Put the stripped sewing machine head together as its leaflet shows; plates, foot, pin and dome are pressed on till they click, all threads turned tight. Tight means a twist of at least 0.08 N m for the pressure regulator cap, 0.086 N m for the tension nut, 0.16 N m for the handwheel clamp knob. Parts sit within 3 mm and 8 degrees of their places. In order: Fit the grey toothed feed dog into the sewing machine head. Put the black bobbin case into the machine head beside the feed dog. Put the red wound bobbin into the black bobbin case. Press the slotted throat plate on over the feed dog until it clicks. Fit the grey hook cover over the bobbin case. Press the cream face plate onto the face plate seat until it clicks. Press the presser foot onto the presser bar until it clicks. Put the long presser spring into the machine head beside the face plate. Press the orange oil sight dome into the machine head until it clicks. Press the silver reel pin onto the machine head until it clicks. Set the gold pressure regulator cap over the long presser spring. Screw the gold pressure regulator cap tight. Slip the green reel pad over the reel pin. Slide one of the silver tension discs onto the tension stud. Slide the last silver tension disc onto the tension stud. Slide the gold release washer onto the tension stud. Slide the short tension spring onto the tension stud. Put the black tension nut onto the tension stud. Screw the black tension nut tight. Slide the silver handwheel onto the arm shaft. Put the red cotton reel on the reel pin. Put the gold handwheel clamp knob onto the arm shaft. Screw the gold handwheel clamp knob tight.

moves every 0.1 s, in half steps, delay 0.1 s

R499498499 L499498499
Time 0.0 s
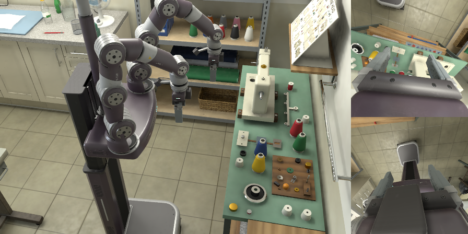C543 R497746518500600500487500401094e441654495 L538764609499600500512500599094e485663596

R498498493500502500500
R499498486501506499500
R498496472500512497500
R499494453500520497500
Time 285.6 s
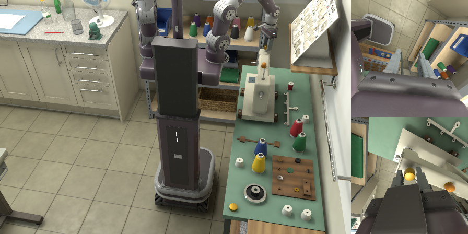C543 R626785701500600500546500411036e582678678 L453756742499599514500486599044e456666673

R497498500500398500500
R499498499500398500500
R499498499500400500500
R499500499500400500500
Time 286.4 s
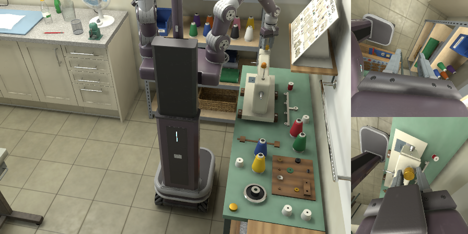C543 R626785701499600500591501542036e582678678 L453756742499599514500486599044e456666673

R499498499501404499500
R499498499500430500500
R499498499500458500500
R499498499500482500500
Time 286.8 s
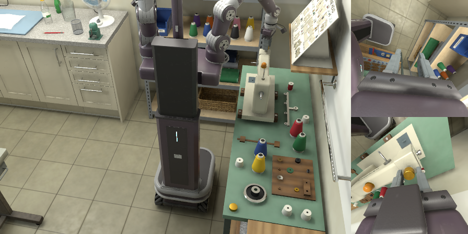C543 R626785701500600500550500587036e582678678 L453756742499599514500486599044e456666673

R499500499500496500500
hold
R497498500500500500464
hold
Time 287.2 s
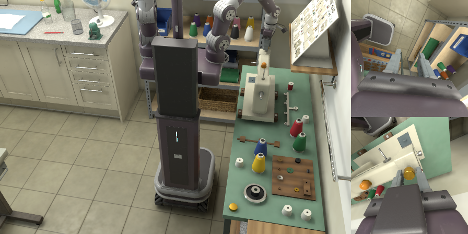C543 R626785701500600500545500589034e582678678 L453756742499599514500486599044e456666673

hold
hold
R500498500501508499500
R500498500501544499500
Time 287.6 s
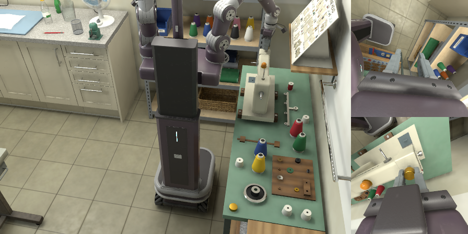C543 R626785701499600500546500589027e582678678 L453756742499599514500486599044e456666673

R499498501500582500500
R500498503499600499500
R500498503499602499500
R500498503499604499500
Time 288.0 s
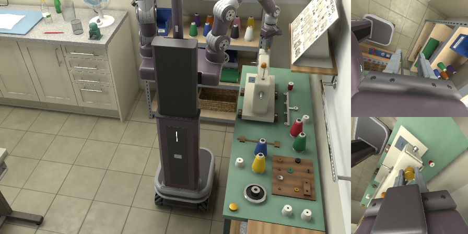C543 R625785701500600500588500547027e582678678 L453756741499599514500486599044e456666673

R501498501500604500500
R501498501500604500500
R501498501500604500500
R501498501499606499500
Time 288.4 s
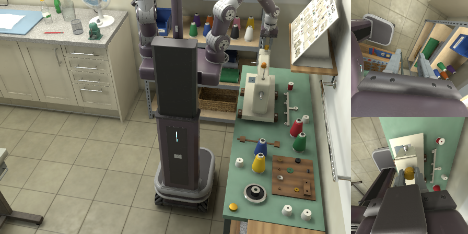C543 R625785701500600500592500461027e582678678 L453756742499599514500486599044e456666673

R501498501499604499500
R501498501500602500500
R501498501499604499500
R501498501499604499500
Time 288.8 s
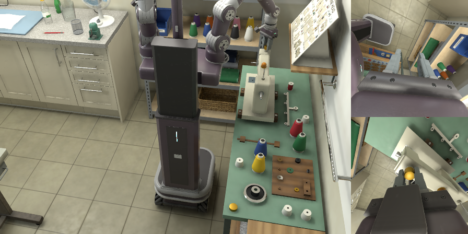C543 R625785701500600500547500412027e582678678 L453756742499599514500486599044e456666673

R501500501499604499500
R501500501499606499500
R503500500499604499500
R503500500499604499500
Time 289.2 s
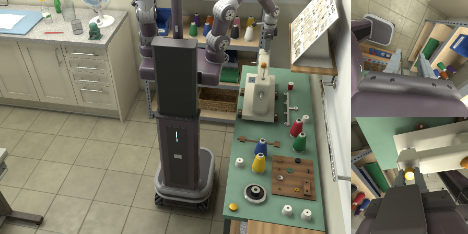C543 R625785701500600500462500408027e582678678 L453756742499599514500486599044e456666673

R503500500499604499500
R503500500497604500500
R503500500497604500500
R501500499497604500500
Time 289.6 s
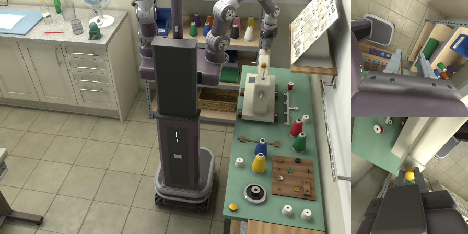C543 R625785701500600500408500462027e582679678 L452756742499599514500486599044e456666673

R501500499499604499500
R500500500500602500500
R500500500499602501500
R500500500499604501500
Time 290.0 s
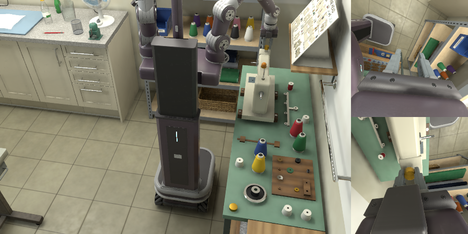C543 R625785701500600500408500538027e582679678 L453756742499599514500486599044e456666673

R500500500500598500500
R500500500500560500500
hold
hold
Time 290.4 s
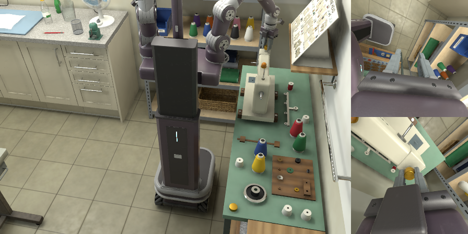C543 R625785701500600500435500576027e582679678 L453756742499599514500486599044e456666673

hold
R500500500500500500510
R500500500500500500509
hold
hold
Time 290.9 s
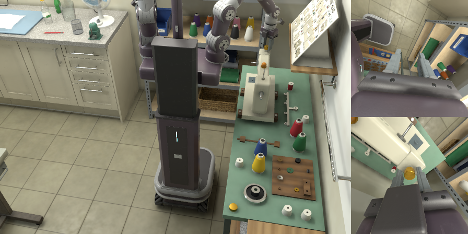C543 R626785701500600500435500576036e582679678 L453756742499599514500486599044e456666673

R499498499500478500500
R499498499500438500500
R499498499500412500500
R497498500500404500500
